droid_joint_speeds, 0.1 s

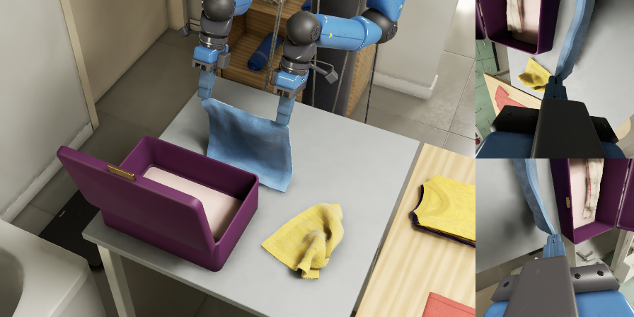R joints -18 4 116 -6 -98 -77, 500 -101 219, 38 2 -92, 92 6 38, 2. L joints -18 2 118 -8 -100 -71, 487 112 219, 38 2 -93, -92 -6 -38, 2. Torso joints 774. Base. Camera 1448 541 1225, -58 -34 -74, -50 87 0

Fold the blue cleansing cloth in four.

[-0.05, -0.21, 0.00, 0.02, 0.03, 0.06, 0.97, -0.05, -0.21, -0.03, 0.07, 0.08, 0.10, 0.97, 0.000, 0.000, 0.000, 0.00]
